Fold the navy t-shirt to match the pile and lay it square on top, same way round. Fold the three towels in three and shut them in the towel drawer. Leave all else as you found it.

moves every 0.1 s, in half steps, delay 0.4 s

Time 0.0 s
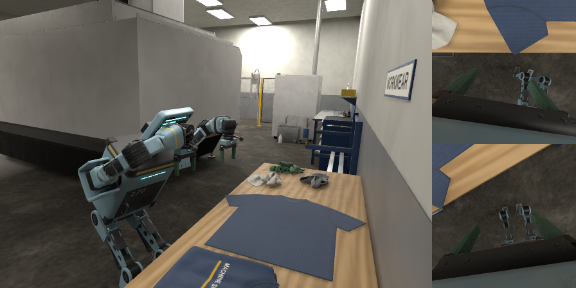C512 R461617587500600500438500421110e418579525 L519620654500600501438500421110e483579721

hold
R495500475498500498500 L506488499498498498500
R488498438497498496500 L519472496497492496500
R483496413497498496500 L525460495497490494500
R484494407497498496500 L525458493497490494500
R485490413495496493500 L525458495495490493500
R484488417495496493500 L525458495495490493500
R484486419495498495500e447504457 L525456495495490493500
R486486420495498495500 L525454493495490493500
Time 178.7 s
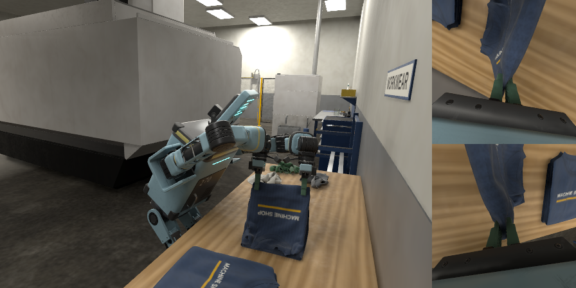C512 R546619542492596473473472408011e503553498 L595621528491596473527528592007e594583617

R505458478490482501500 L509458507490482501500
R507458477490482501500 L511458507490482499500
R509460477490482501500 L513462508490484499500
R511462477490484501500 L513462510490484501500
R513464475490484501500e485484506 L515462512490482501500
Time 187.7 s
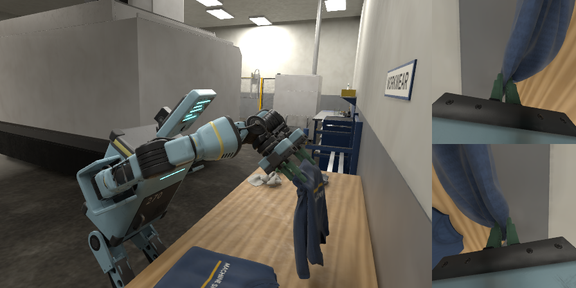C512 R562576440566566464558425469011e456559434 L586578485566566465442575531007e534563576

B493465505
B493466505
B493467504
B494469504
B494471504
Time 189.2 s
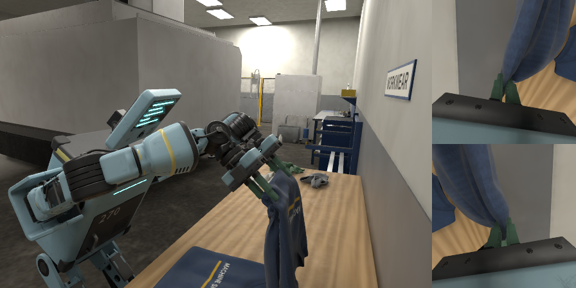C512 R534576407568566468559425472011e428560396 L556578453568566468440575528007e500563541

B499495500
hold
hold
hold
hold
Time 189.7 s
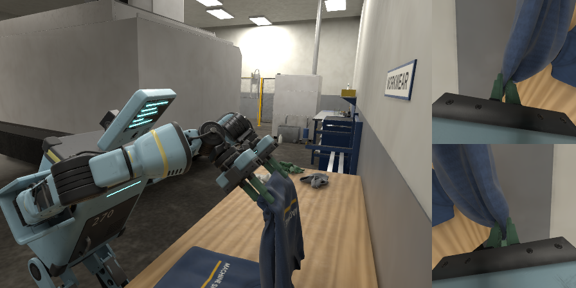C512 R531576403568566468560425472011e425559391 L553578449568566468440575528007e496563537

hold
hold
hold
hold
hold
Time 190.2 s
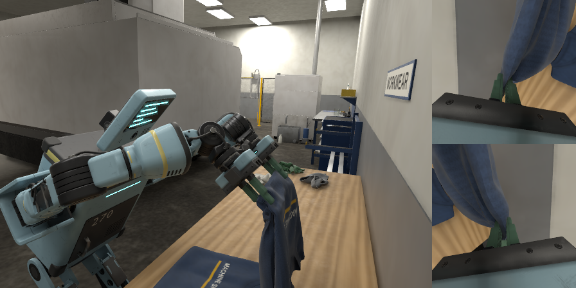C512 R531576402568566468560425472011e425559391 L553578449568566468440575528007e496563536

hold
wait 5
R501506504 L501506504
R503514510500498502500 L501514510500498502500
R500518512501498504500 L500518512501498504500
R498518512501498504500 L496518512
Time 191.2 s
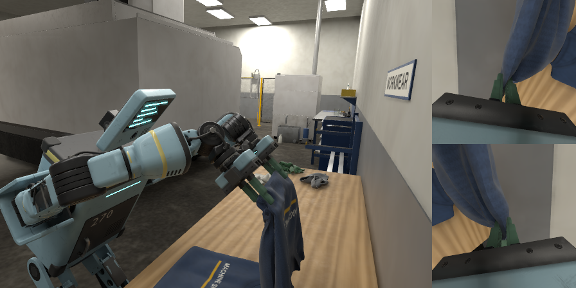C512 R531576402568566468560425472011e425559391 L552578449568566468440575528007e496563536

R495518511501498504500 L493516511502500502500
R493518511 L493516511502498502500
R491516511502500502500 L491516511501498504500
R489518511501500504500 L489518511
R485516510 L486516512500500502500
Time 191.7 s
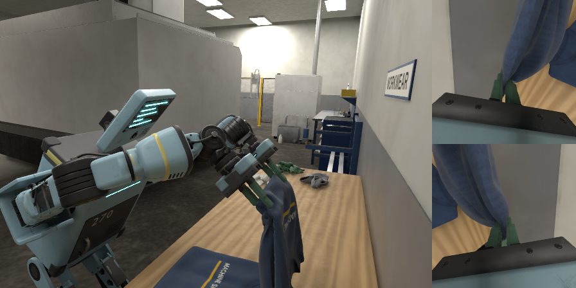C512 R531580405567568469562426472011e426561391 L552582451567568469438574528007e497565539

R483516510499498504500 L482516512501500504500
R479516509501498504500 L476516511
R474516511 L474516511502498502500
R470518512502500502500 L472518513501498504500
R468518514501500504500e485494488 L470518512
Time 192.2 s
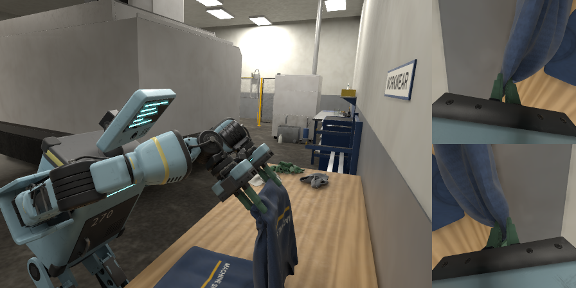C512 R528585408565570470564428471011e425562390 L549587454565570470436572529007e498566542

R468518514 L468518514
R468518514501500504500 L468520514501500504500e500498518
R466522514501500506500 L468522514501500506500
R466524516501500506500 L468522514503500506500
R466526516503500506500 L466524516503500506500
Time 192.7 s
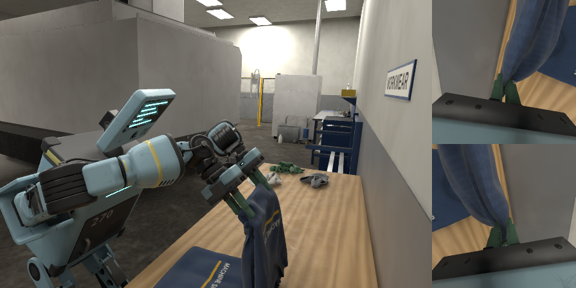C512 R520590411563572472566431470011e422562386 L541591457563572472434569529007e499567546

R464528516503498506500 L463526517503500506500
R461528517503498506500 L463528517501500506500
R461528517503500508500e491498493 L463530517501498506500
R463530517 L464532516503498506500
R463532517501500506500 L464532516503500506500
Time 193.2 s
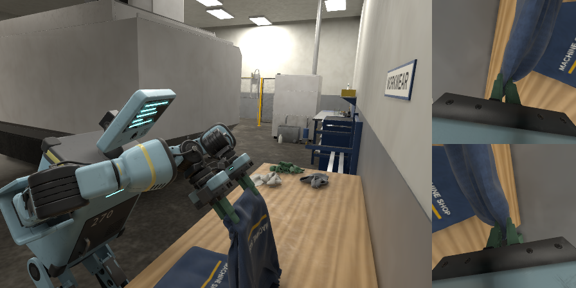C512 R511596415560576473569434469011e419563382 L532598462560576473431565531007e499568551

R462536515503500508500 L463534517503500506500
R462536515503500508500 L463536517503500506500e501504510
R461536517503500506500 L463538517503500506500
R461538517503500506500 L463538517503500506500
R461540517503500506500 L463542517503500506500
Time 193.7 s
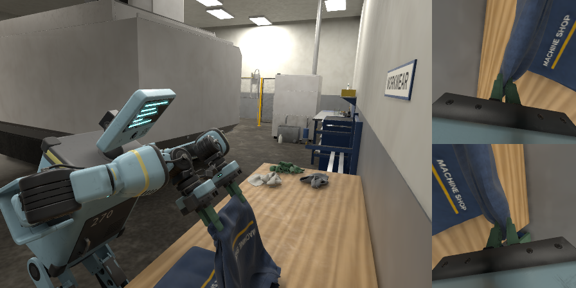C512 R501605420555579475572439468011e416564379 L521606466555579475428561532007e500571555

R463542517503500506500e497506494 L464542516503500506500
R466542516503498508500 L466542514503500506500
R468540516503498508500 L468542514503500508500
R470542514503500508500 L472542515503498508500
R472542513503500508500 L474542513503498508500
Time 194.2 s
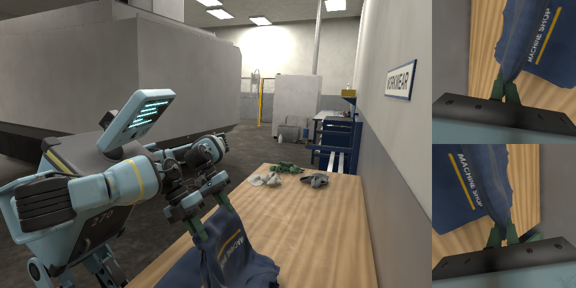C512 R490615425551583477576444466011e415567377 L511617471551583477424556534007e501573557

R472542513503500508500 L474542511503500508500
R472542511503500508500 L474542511503500508500e502510500
R474542511505500509500 L476542511505500509500e502510498
R476542511505500509500e504512499 L477542509505500509500
R479544509503500508500 L479544509503500508500
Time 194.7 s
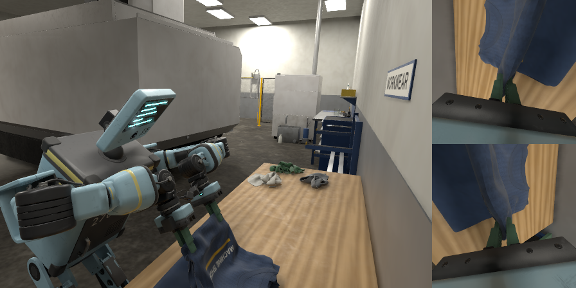C512 R482627429545587479579451465010e416570376 L503628475545587480421549535007e502578558

R483540508503500508500 L483540508503500508500
R489526505 L489526505
R496508501 L496508501
hold
hold
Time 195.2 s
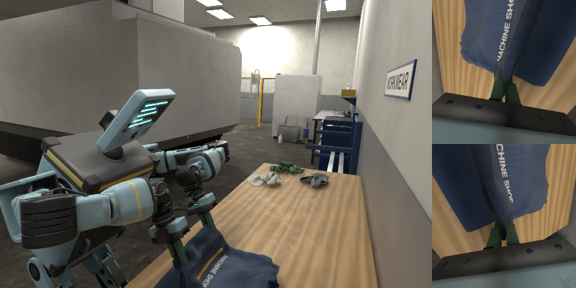C512 R475639431538591482583458463010e417574375 L496640478538591483417542537007e503583558

hold
R489514505502500502500 L492516503502500502500
R481530510503500506500 L481530508503500506500
R479534509503500506500 L479534509503500506500
R479532509503500506500 L481532510501500506500
R481530508503500506500 L483530508503500506500
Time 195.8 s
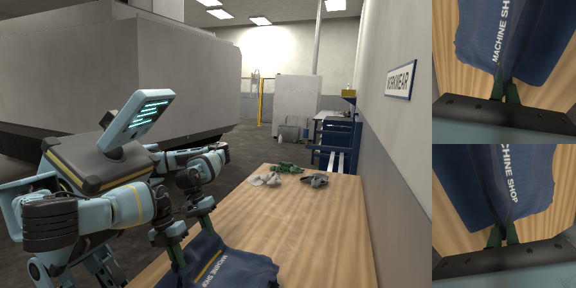C512 R474641432537591483583459463010e418576375 L495642478537591483417541537007e503584557

R483528508503500508500 L485528506503500506500
R485526506503500506500 L487526506503500506500
R489522505503500506500 L487524506501500506500
R489522505 L489522505501500506500
R489520505501500504500 L492520503503500506500
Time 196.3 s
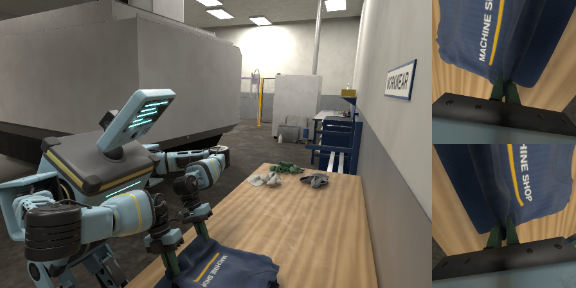C512 R469649434532594485585465461010e419581374 L490650480532594486415535538007e504589557

R492518503503500506500e502506500 L494518503503500506500
R494518501503500506500e502504500 L494516503
R496512501 L496510501502500502500
hold
L500502500
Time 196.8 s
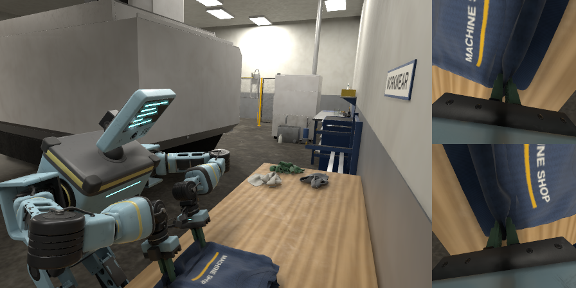C512 R466655436528595487587469461010e420585374 L487657482527595488413530539007e504593557

hold
R498504500500500502510 L500502502500500502513
R489504505501500504500 L491502505501500504500
R481502508503500506520 L483500508503500504528
R479500509503500506500 L479500507503500506500
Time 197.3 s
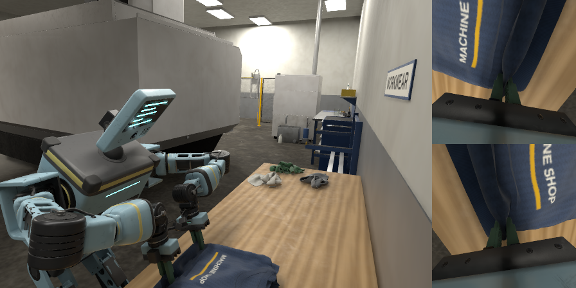C512 R465657436526596488587472460010e420585375 L486659482526596489413528540007e505594556

R483500508503500506525 L481500508501500506526
R487500506503500506500 L485500506501500506500
R491498505503500506500 L491498505503500506500
R496490501502500502500 L496490501502500502500e500486500
R500480500498500498500 L500480500
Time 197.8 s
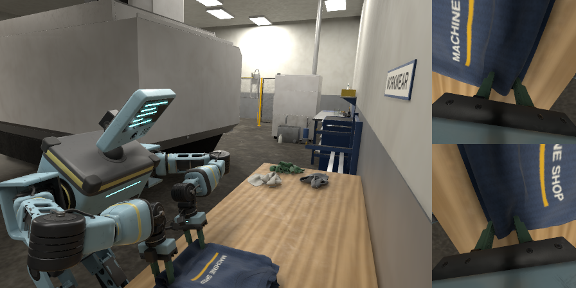C512 R461657438522597490589476460047e420585374 L482659484521597491411523540047e505594556

R500468500499500496500 L498468500499500496500
R500458500499500496500 L500458502499500496500
R500450500497500496500 L500450500499500496500
R502448500e492464503 L500448500499500496500
R504448497498500498500e488466500 L504448501
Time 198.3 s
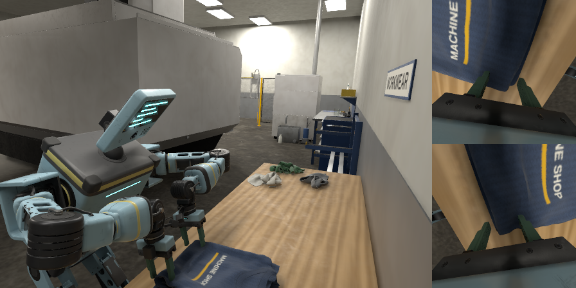C512 R460654438520598491589478460060e420584374 L481656485519598491411521540060e504592557

R509448493e484470496 L510448499498500498500
R514448488498500498500 L516448498
R520448484498500498500 L525448497500500498500
R527444479498500498500 L533444496498500498500
R532442474498500498500 L537442495498500498500e492470515
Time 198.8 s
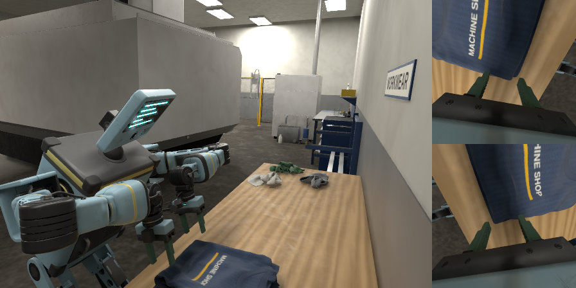C512 R460641438523597489588475460060e417576374 L481642485523597490412525540060e504585558

R534440470498500498500 L543438493
R539438467501500496500 L549438494500500498500
R543436463 L553436493501500496500
R541438465498500498500e491478505 L551438492
R525462479e495482505 L533460496
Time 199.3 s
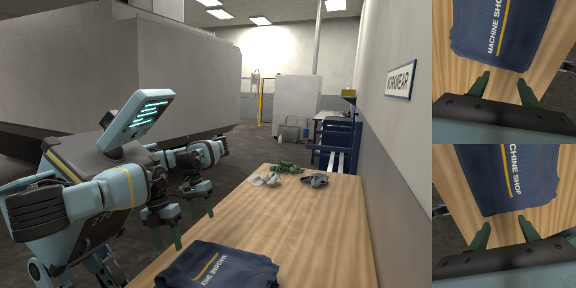C512 R467625432525596488588472461060e413570374 L490627483525596488412528539060e502578561

R509488493
hold
R500500500
hold
hold
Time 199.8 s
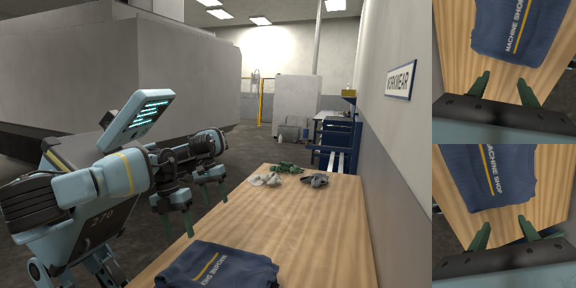C512 R476611425527596488587471461060e410565374 L501613482527596488413529540060e500572562

L500500500
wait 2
R500500502
B500501500
B500503500
R502500500 B500505501
B500506501
B500507501
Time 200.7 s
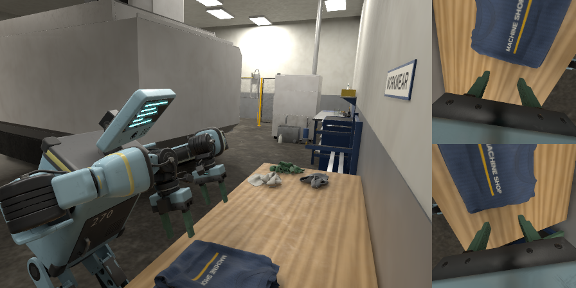C512 R476611425527596488587470461060e410565374 L501613482527596488413529539060e500572562

B500509501
B500510501
B500511501
B500513502
B501515502
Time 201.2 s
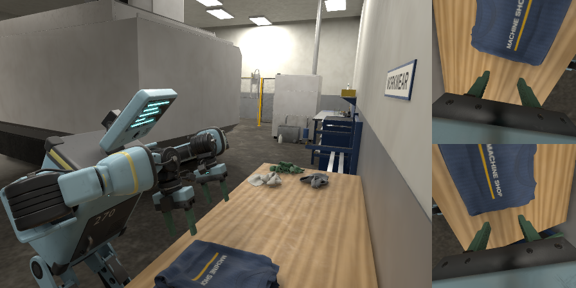C512 R477611428527596488587470461060e412565377 L503613485527596488413529539060e501572565

B501516502
B500517502
B500518503
B500519503
B500521503
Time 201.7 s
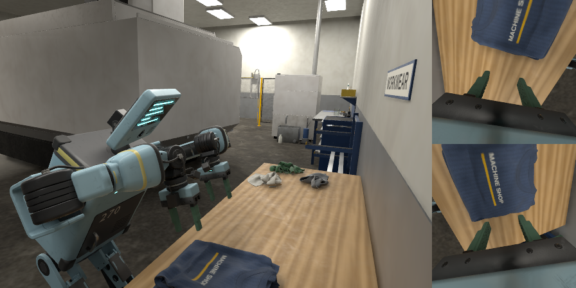C512 R481611435527596488588470462060e415565383 L506613492527596489413529539060e504572571

B500522503
B501524503
B501525503
R500500500 B500526503
B500527504
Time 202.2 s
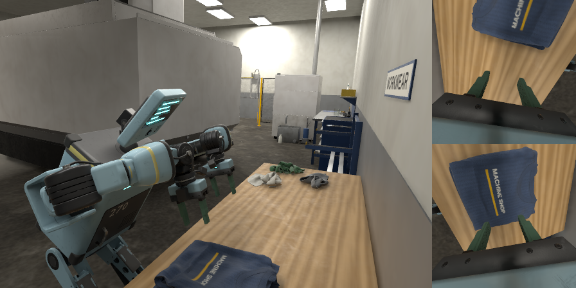C512 R486611446527596488588470463060e421565392 L511613503527596489412529538060e507572582

B500528504
B500529504
B500530504
B501531504
B501532504
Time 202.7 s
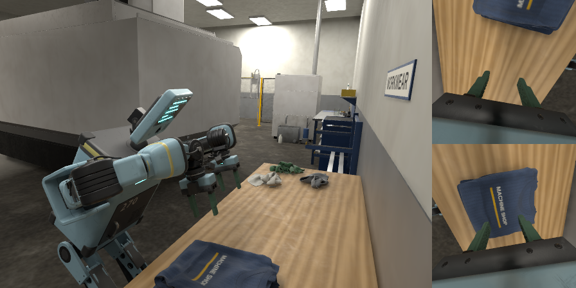C512 R493611460527596489588470464060e428565405 L517613517527596489412529537060e513572596

B500533504
B500534504
B500534505
B501535505
B501536505
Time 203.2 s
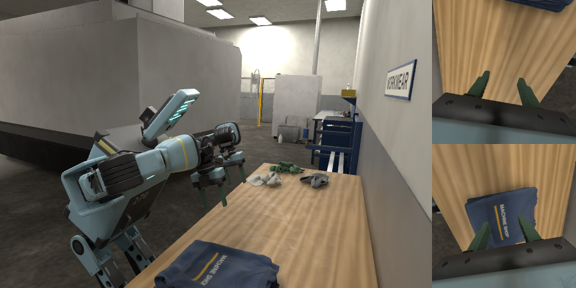C512 R501611477527596489589471465060e437565421 L524613535527596490411529535060e518572613

B500537505
B500537505
B500538505
B501538505
B501539505
